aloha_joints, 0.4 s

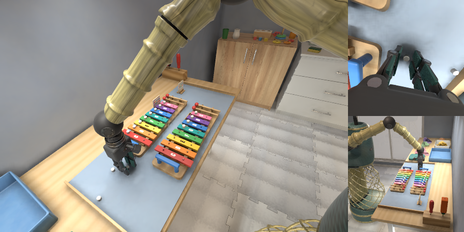R joints 119 -10 31 84 -36 -42 45, 762 144 30, 0 0 -100, -13 99 0, 29. Torso joints 593. Base. Camera 371 293 581, 50 -58 -64, -78 -62 -5
[2.069, -0.173, 0.549, 1.469, -0.620, -0.741, 0.779, 0.26, 0.593, 0.000, 0.000, 0.000]

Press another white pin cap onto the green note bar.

[2.069, -0.173, 0.549, 1.469, -0.620, -0.741, 0.779, 0.00, 0.593, 0.000, 0.000, 0.000]
